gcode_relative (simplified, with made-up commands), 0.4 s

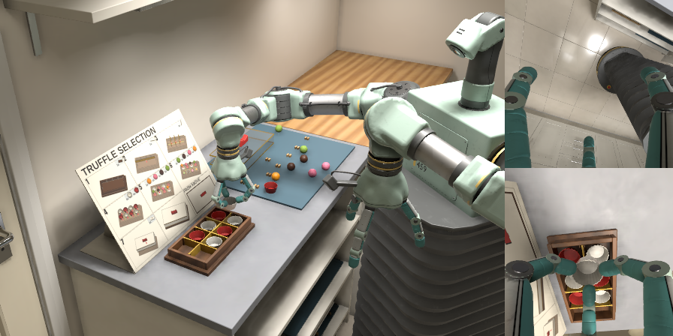R 494 -340 938, -1 0 -100, -3 100 1, 33, tips 0 -26 132, 20 11 132, -21 12 132. L 409 193 1159, 0 0 -100, 0 -100 0, 142, tips 0 82 147, 71 -41 147, -71 -41 147. Base. Camera 946 860 1786, -34 -79 -50, -92 40 0

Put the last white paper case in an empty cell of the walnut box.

T1 G91 G1 X82.4 Y40.4 Z-1.9 A0.0 B0.1 C-4.6 S18.0
T2 G91 G1 X-0.1 Y0.3 Z0.0
